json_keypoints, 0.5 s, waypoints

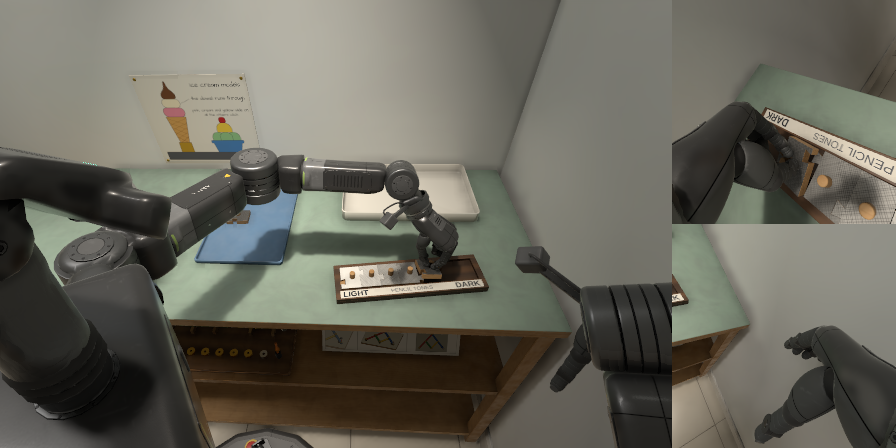R 545 -233 235, 0 0 -100, 100 0 0, 96, tips 15 -12 123, 21 106 124, 4 106 125, -13 107 122, -28 104 102. L 621 96 50, -1 1 -100, -46 89 1, 0, tips 17 -35 124, 17 -53 125, 7 -44 66, -10 -42 59, -21 -40 53. Base. Camera 165 -251 693, 37 63 -69, 85 -53 -3
{"right": {"points": [545.2, -233.4, 355.3, 486.7, -233.5, 235.5, 602.7, -233.4, 235.1], "thumb": [14.9, -12.0, 123.1], "index": [21.1, 105.6, 124.2], "middle": [3.9, 106.3, 125.3], "ring": [-12.5, 106.7, 121.6], "little": [-28.2, 104.3, 102.2]}, "left": {"points": [621.6, 95.2, 170.2, 616.2, 105.2, 50.3, 625.5, 87.4, 50.1], "thumb": [17.4, -35.5, 123.7], "index": [17.0, -52.7, 124.7], "middle": [6.6, -44.0, 65.6], "ring": [-9.7, -41.7, 58.5], "little": [-21.2, -40.4, 52.9]}, "base": [0.0, 0.0, 0.000]}

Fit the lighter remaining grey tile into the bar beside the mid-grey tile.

{"right": {"points": [544.2, -233.4, 355.9, 486.0, -233.5, 236.0, 602.0, -233.5, 235.8]}, "left": {"points": [634.2, 102.8, 178.1, 615.1, 116.3, 58.7, 633.3, 81.6, 58.3], "thumb": [14.9, -23.5, 124.8], "index": [15.7, -69.9, 125.6], "middle": [6.6, -44.0, 70.0], "ring": [-9.7, -38.6, 63.0], "little": [-21.2, -38.4, 55.9]}, "base": [0.0, 0.2, 0.000]}
